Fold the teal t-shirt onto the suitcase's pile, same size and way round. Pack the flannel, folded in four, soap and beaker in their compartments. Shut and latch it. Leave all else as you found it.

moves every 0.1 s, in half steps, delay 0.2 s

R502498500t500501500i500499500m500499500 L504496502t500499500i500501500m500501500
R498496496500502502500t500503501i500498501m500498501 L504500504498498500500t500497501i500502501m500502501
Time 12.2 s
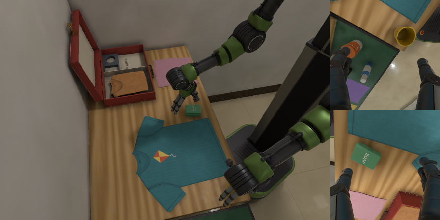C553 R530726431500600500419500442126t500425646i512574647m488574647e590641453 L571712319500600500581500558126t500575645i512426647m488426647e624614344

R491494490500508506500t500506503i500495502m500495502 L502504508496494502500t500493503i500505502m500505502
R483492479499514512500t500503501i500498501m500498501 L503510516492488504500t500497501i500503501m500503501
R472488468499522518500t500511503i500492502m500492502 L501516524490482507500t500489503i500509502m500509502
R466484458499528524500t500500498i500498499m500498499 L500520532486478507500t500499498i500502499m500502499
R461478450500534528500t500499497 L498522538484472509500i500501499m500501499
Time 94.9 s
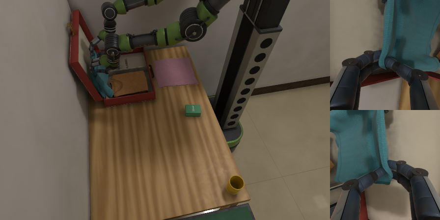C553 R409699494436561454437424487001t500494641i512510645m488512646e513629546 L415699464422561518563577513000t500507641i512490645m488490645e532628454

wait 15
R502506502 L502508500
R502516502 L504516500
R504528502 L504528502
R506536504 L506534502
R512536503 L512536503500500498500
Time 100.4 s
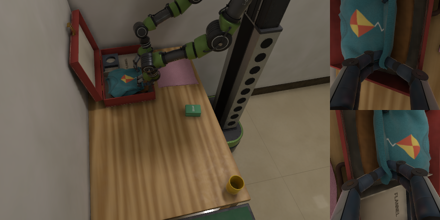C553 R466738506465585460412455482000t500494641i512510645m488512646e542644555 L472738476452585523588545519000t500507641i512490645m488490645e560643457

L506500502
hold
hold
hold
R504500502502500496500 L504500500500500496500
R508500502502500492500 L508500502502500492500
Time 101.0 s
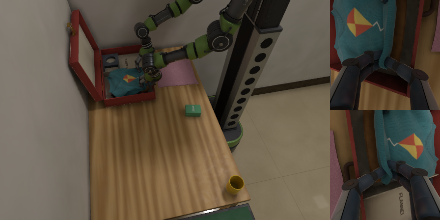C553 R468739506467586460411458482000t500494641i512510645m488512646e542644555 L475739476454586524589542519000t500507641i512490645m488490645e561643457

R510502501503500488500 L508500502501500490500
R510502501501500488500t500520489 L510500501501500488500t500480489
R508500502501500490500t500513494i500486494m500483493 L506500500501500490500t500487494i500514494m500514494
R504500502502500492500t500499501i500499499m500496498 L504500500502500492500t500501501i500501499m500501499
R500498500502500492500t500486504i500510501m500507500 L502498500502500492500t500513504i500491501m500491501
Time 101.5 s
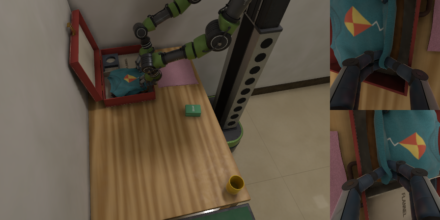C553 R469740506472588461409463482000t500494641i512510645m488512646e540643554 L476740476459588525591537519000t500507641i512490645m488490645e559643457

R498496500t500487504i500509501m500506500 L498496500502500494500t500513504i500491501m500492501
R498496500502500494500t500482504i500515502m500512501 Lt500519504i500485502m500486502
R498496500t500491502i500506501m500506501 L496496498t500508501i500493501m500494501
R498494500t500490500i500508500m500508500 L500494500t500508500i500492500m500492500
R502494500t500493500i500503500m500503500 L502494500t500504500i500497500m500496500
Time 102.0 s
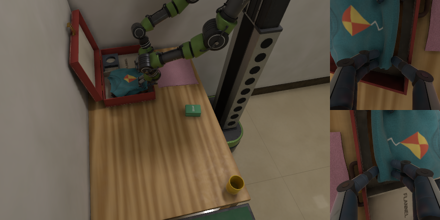C553 R469739506476589462407467481027t500477646i512522647m488522647e537642553 L475739476463589525592533520029t500524646i512478647m488478647e556642457

R504490502t500489500i500506500m500506500 L504490500t500508500i500494500m500494500
R506488502m500504500 L506488500t500507500i500496500
R508484502498500504500t500489500i500506500m500506500 L506484502t500509500i500495500m500495500
R510480501t500490500 L508480502500500502500t500508500i500496500m500496500
R514472501498500506500t500491500i500504500m500504500 L512470503498500504500t500507500m500496500
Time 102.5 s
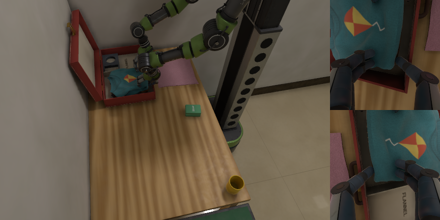C553 R469738507476590462407468481042t500469645i512528646m488528647e537642553 L475738476463589526592533520042t500531645i512471647m488472646e557642457

R518464503498500506500t500493500i500502500 L516462503498500508500t500506500i500498500
R522452505498500508500 L522452505499500510500t500503500
R526442505499500512500t500497500 L524442505499500512500t500499500
R524438505497500512500t500503500 L524438505499500512500t500496500
R522440505497500512500t500506500 L522440505497500512500t500496500
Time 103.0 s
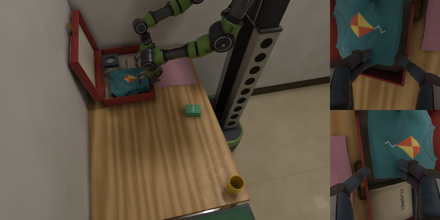C553 R472731507472588461409463481054t500460645i512532646m488532647e546645556 L478731477459588525591537519052t500538645i512469647m488468646e566645457

R518448503497500512500t500506500 L518448505499502510500t500497500
R514458503 L514460503498500508500
R510472501 L510474501498500506500
hold
R504494500500500502500
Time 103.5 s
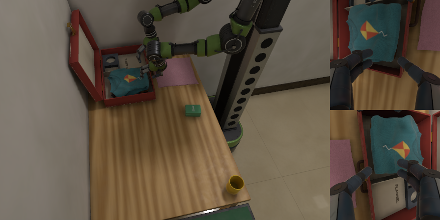C553 R475721508467585460412457482049t500466645i512532646m488532647e556647560 L481721477453585524588543519048t500534645i512468647m488468646e576647457

hold
hold
L502498502
R500498500
R492496500t500504500i500497500m500497500 L494496498t500496500i500503500m500503500
R480494497498498502500t500503500 L484494495502502502500t500497500
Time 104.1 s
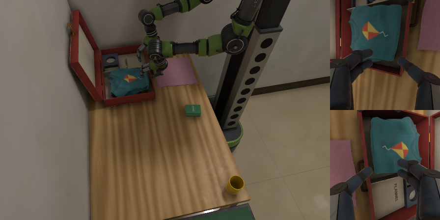C553 R475721508466585460412456482048t500466645i512532646m488532647e556647560 L481721477453585523588544518048t500534645i512468647m488468646e577647457

R464490496496498502500t500506499i500495499m500495499 L469488490504502504500t500494499i500505499m500504499
R450486493494498502500t500514497i500489498m500488498 L457486488504502504500t500486497i500511498m500511498
R437482492494498502500t500504500i500496500m500496500 L447482485504502506500t500496500i500504500m500504500
R429478490494496504500t500506499i500495499m500495499 L439478483504504506500t500494499i500505499m500505499
R423478488494496504500t500499502i500500501m500499501 L437478482504504506500t500501502i500500501m500500501
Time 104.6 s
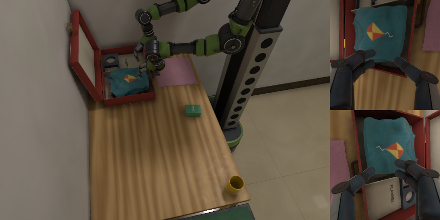C553 R468719507465584458413455482028t500477644i512523645m488523646e551646559 L476719476451584525587545518029t500523644i512477645m488476645e572646457

R421476488492496504500t500503500i500497500m500497500 L433476482504504508500t500498500i500502500m500502500
R419476489492496504500t500513496i500490498m500490498 L433476482504502508500t500488496i500509498m500509498
R419476489492496504500t500503501i500497501m500496501 L433476480504502508500t500496501i500504501m500505501
R419476489492498504500t500501502i500498501m500497501 L433476480504502506500i500503501
R419476489494498504500t500499503i500499502m500498502 L433476482504504506500t500501503i500502502m500504502
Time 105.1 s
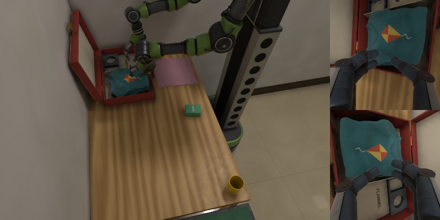C553 R453715504465581453414452482015t500485643i512517645m488517645e538643555 L463715473448581529586548518017t500516643i512482645m488482645e561644456

R421476488494498504500t500503501i500496501m500496501 L433476482504504506500t500497501i500504501
R421476488494496504500t500505500i500495500m500495500 L435476482504504508500t500495500i500505500m500505500
R425476490492496504500t500506500i500494500m500494500 L437476482504504508500t500494500i500506500m500506500
R431478490t500505500i500494500m500494500 L443478483t500494500i500506500m500506500
R444480493494498504500t500505500i500495500m500494500 L453482487504502506500t500495500i500506500m500506500
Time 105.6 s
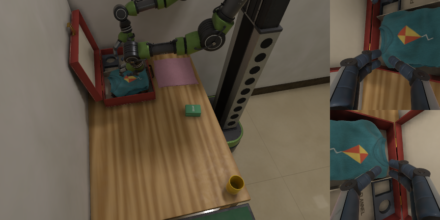C553 R437711502464578449416449482010t500486646i512514647m488513647e523637552 L449711469446577533584551517010t500514646i512486647m488486647e549639454

R458484494t500506500i500494500m500494500 L463486490t500494500i500506500m500506500
R474490497t500506500i500494500m500495500 L478490493t500495500i500506500m500506500
R488492499t500503499i500496499m500498499 Lt500491496i500508497m500507497
Rt500510495i500492496m500491496 Lt500481489i500516492m500516492
Rt500516491i500487494m500486493 Lt500477486i500519490m500519490
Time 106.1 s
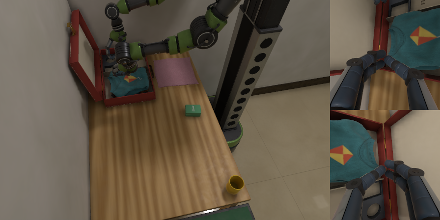C553 R429709501463576446417447483000t500494646i512507647m488506647e516632550 L442708467444575535583553518000t500506646i512494647m488494647e543636452

Rt500528482i500478488m500476487 Lm500518491
Rt500522486i500482491m500481490 Lt500486492i500512494m500512494
R502500500t500515491i500488494m500487493 Lt500493496i500506497m500506497
R502508500t500504498i500496498m500495498e494504498 L502508500t500499500i500501500m500501500e494506498
R502522500t500499500i500501500m500499500e494520498 L502522500t500502501i500499501m500499501e494520498
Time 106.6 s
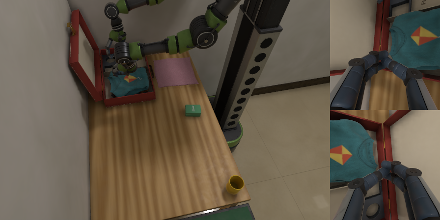C553 R429708501463576447417447483000t500501642i512502645m488500645e515631550 L442708467444575535583553518000t500501643i512498645m488498645e542635452

R502540500t500496501i500503501m500502501e494536498 L504542500i500499500m500499500e494538498
R502558500e490546499 L502558500t500501500e492548498
R502566500m500502500e490550499 L502566500e492552498
R502564500t500498501e492552498 L502564500e492554498
R502560502e494554498 L502560500e494554500
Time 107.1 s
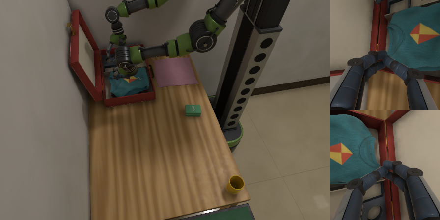C553 R429715500463576447417447483000t500497643i512504645m488502646e515636550 L442715467444575535583553518000t500504644i512496646m488496646e542640452

R504556502e494554498 L502556502e494556500
R504558502t500498500e494554498 L504558502e494554500
R504556500t500497500e494554498 L502554502e494554500
R502546500i500502501m500502501e498556500 L502546500e498556500
R502528500e500544500 L502528500e498544500
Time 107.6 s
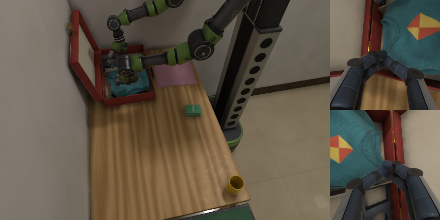C553 R429727501463576447417447483000t500497643i512504645m488503646e514647550 L442727467444575535583553518000t500504644i512496646m488496646e542651452

hold
Ri500501500
hold
Rm500501500
Li500501500
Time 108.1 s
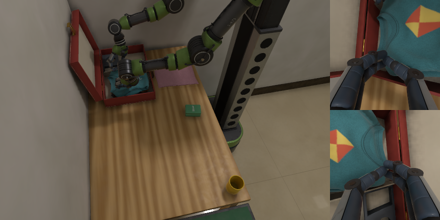C553 R429732500463576447417447483000t500495643i512506646m488504646e515655550 L442731467444575535583553518000t500504644i512496646m488496646e542659452

Rt500503499i500496499m500497498
Rt500515492i500487494m500488493 L502500500
R502504502t500520488i500483491m500483491 L502506502
R502512504498498500500t500512493i500489494m500489494 L502514502500502500500
R502522504t500504498i500495498m500495498 L502524504
R500532502t500497502i500501501m500501501 L500532502
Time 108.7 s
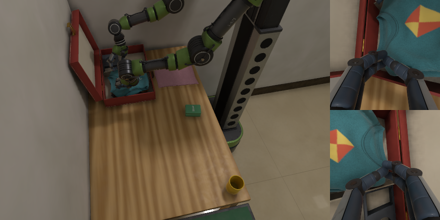C553 R429732501463576447417447483000t500500640i512502645m488502645e515655550 L442732467444575535583553518000t500504644i512496646m488496646e542659452

R502538500t500495503i500503502m500503502 L502536502
R502536500t500496502i500502501 L502536500t500499500
R502530500 L502532500t500496499i500504499m500504499
R504526502m500501500 L502528500t500485492i500513494m500513494
R504520502t500508496i500493496m500492496 L502520500t500475483i500521488m500521488
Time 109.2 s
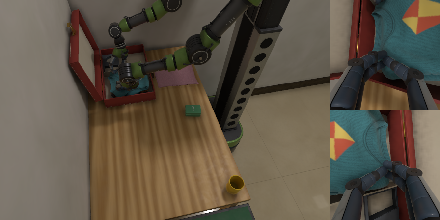C553 R429739501463575445417447483000t500496643i512504646m488504646e511652549 L442739467445575535583553517000t500504644i512496646m488496646e539657452

R504516502t500519489i500484491m500483491 L502516500t500474482i500522487m500522487
R504512500t500525483i500479487m500477486 L502512500i500521487
R502508500m500478487 L504510500t500479485
Rt500520487
Ri500482490
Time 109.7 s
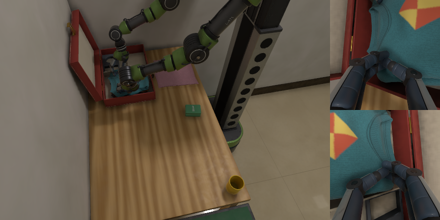C553 R429742501463575445417447483000t500501640i512502644m488502645e508650549 L442742467444575535583553517000t500498641i512500645m488499644e537656452

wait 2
Rt500520488m500478488 L506504500
R506502502 L506502502
R506500500
Rt500519487i500481489 L504502504
R506502498 L504502508
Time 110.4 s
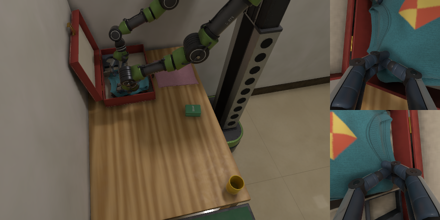C553 R428742501463575445417446483000t500503640i512501644m488501645e508649548 L442742467444575535583554517000t500498641i512500644m488499644e537656452

R506502496t500519486 L503502510i500519489
R506502494 L503502514
R508502494 L501502516
R508502492 L501502518
R508502492 L501502518
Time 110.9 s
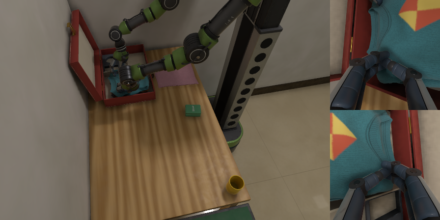C553 R428742500463575446417447483000t500503640i512501644m488501645e508649548 L441742468444575535583553517000t500498641i512500644m488499644e537656452

R508502492 L501502518
R508502492 L501502516
L501502516500500500500
R506502494 L501502514
R506502494 L501502514
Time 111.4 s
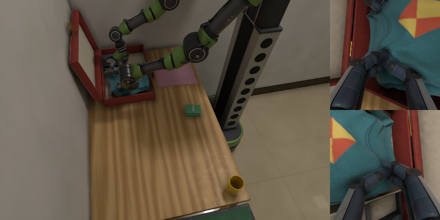C553 R429742499463575446417447483000t500503640i512501644m488501645e508649548 L441742471445575535583553517000t500498641i512500644m488499644e537655453

L501502512
R506502496
hold
hold
hold
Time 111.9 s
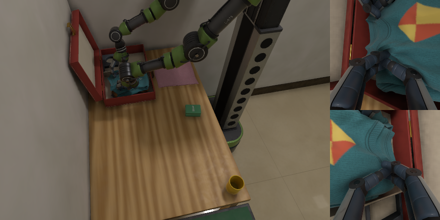C553 R429742498463575446417447483000t500503640i512501644m488501645e508649547 L441742473444575535583553517000t500498641i512500644m488499644e536655454

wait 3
R506496500 L502498502
R506490500 L502494502
R506482500 L502484500
R504472502 L504474498m500519489
R502460508 L506462492
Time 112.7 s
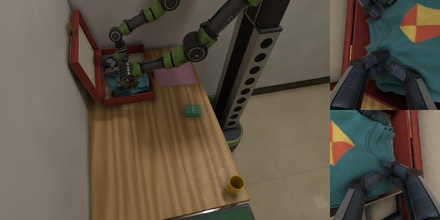C553 R429741498463575446417447483000t500503640i512501644m488500645e509650548 L441741473445576535583553517000t500498641i512501644m488500644e537656454

R501452516 L507454486
R497448526 L509450475
R496452532 L508450469
R496458532 L508458469
R498466528t500518488i500482490m500481489 L506464472
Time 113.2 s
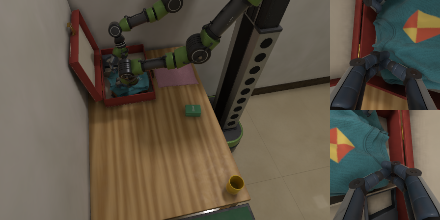C553 R429733501463575446417447483000t500503640i512501644m488500645e514654550 L442734470445576535583553517000t500498641i512501644m488500644e541658453

R499476520
Rt500516489i500484491m500483490 L505488490
Rt500510494i500489495m500489494 L504494496
Rt500505497i500494497m500493496 Lt500483490i500515492m500515492
Rt500500499i500498499m500497499 Lt500489494i500510495m500510496
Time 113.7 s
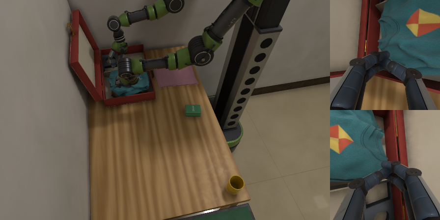C553 R428729505463575446417447483000t500503641i512501644m488500645e515655552 L442729467445575535583553517000t500498641i512501644m488500644e543659452

Rt500495502i500502501m500501501 Lt500495497i500505498m500505498
Rt500494502i500503501m500502501 Lt500501500i500499500m500500501
Rm500502501 Lt500506502i500496501m500497501
Rt500495502 Lm500497501
Ri500502501 L502498500500498500500
R508502504502500500500t500495502 L502498500502494498500
R516504507504502500500i500503501m500502501 L500496498504488496500t500504501i500497501m500497501
R529508514506502498500t500493502i500504501m500504501 L498494498506478494500t500507501i500495501m500495501
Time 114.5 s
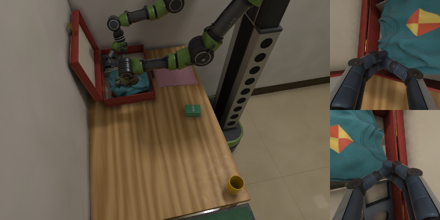C553 R428729505463575446417447483000t500499641i512504646m488502646e515655552 L442729466444576535583553517000t500501642i512497645m488497646e543659452

R541510520508504498500t500489502i500507501m500509501 L496492496510470491500t500510502i500492502m500492501
R550510525508504498500t500486503i500510502m500512502 L496490494511462487500t500517503i500485502m500485502
R556510529510506497500t500489502i500507501m500510501 L496488494513458485500t500511502i500491501m500491501
R560508531510506497500t500493501i500505500m500506500 L498488494515454483500t500511501i500490500m500490500
R562506533512506497500t500496501i500503500m500504500 L500490494515454483500t500505501
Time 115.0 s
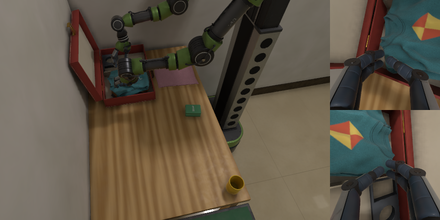C553 R435731509463578450416449482008t500487644i512512648m488512648e523660554 L441728466443577528581546536012t500515644i512486647m488486647e543659452

R564502532512506497500t500498501m500502500 L502492494517454481500t500506501i500493500m500493500
R564500532512506497500t500498501i500502500m500502500 L504494496517454481500t500505500i500494500m500495500
R564500534512508497500t500499500m500501499 L506494498517454479500t500505500i500494500m500495500
R564498534512508497500t500499500i500502499m500502499 L506496498517454479500t500504500m500496500
R564498534512508497500 L508496500517456477500t500505500i500495500m500495500
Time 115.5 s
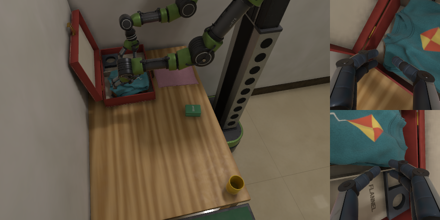C553 R445732514463582457414452482016t500483645i512515647m488516648e533665556 L441727464445581520572533561028t500523645i512478647m488478647e543659452

R566498534512506497500t500498501i500502500m500502500 L510498501519456477500
R566498536512506497500t500499501i500502500m500501500 L512498503519458475500t500505500i500495499m500495499
R566498536512506497500t500498501i500502500m500502500 L514500503519458475500
R566498536512508499500t500499500i500502500 L516500505519458475500t500505501i500495500m500494500
R564500536512508499500t500498500i500503500m500503500 L516500507521460475500t500504500i500496500
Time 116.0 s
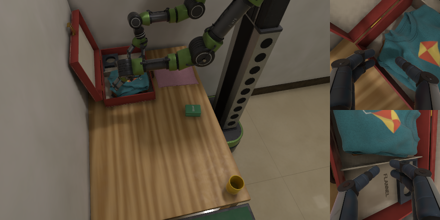C553 R458732522462586466413455482020t500481646i512518647m488518647e548669560 L443727464455588515552513584042t500530645i512471646m488472646e544659451

R566500538512508499500i500502500m500502500 L519500509520460473500t500506500i500494500m500494500
R564500538512508499500t500497500i500503500m500503500 L519500511520462471500t500504500i500496500m500497500
R566502538512508499500m500502500 L519502513520462471500t500506500i500494500m500494500
R566504538512508499500t500497500i500503500m500503500 L521502515520462471500t500504500i500496500m500496500
R566506538512508499500 L521504515522462471500t500506500i500494500m500493500
